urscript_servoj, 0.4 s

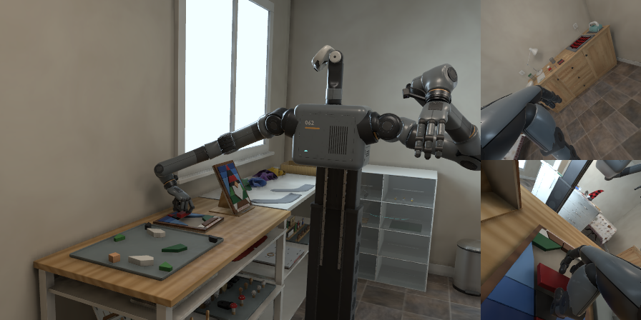R joints -19 65 11 44 100 -98 -147, 112 -684 43, 0 0 -100, 4 100 0, 14, tips 17 25 107, 26 67 109, 6 44 65, -13 41 58. L joints 11 73 23 129 74 -97 34, 479 371 477, 0 0 -100, -100 0 0, 96, tips 17 13 122, 29 -106 123, 6 -107 125, -18 -107 121. Torso joints 784. Base. Camera 1663 438 603, -87 -46 -15, -47 88 3
servoj([-0.3390, 1.1311, 0.1984, 0.7671, 1.7520, -1.7187, -2.5624]) # right
rq_move(217) # right
set_thumb([0.017, 0.025, 0.107]) # right
set_index([0.026, 0.067, 0.109]) # right
set_middle([0.006, 0.044, 0.065]) # right
set_ring([-0.013, 0.041, 0.058]) # right
servoj([0.2006, 1.2720, 0.4025, 2.2495, 1.2926, -1.7015, 0.5867]) # left
rq_move(0) # left
set_thumb([0.017, 0.013, 0.122]) # left
set_index([0.029, -0.106, 0.123]) # left
set_middle([0.006, -0.107, 0.125]) # left
set_ring([-0.018, -0.107, 0.121]) # left
set_torso([0.784])
set_base([0.000, 0.000, 0.0000])

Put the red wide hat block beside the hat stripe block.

servoj([-0.2986, 1.1209, 0.1784, 0.7208, 1.7312, -1.7181, -2.5841]) # right
rq_move(255) # right
set_thumb([0.018, 0.028, 0.106]) # right
set_index([0.026, 0.064, 0.107]) # right
set_middle([0.006, 0.044, 0.066]) # right
set_ring([-0.013, 0.042, 0.058]) # right
set_base([0.000, 0.000, 0.0002])
